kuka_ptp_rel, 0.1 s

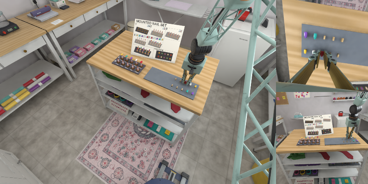R joints -21 49 106 -12 17 32, 797 274 40, 17 0 -99, -1 100 0, 15. Torso joints 217. Camera 44 248 778, 52 31 -80, 51 -86 0

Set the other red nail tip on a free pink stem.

PTP_REL {A1 -0.01, A2 -0.74, A3 0.07, A4 0.43, A5 0.64, A6 -0.44}
GRIP(0.0)
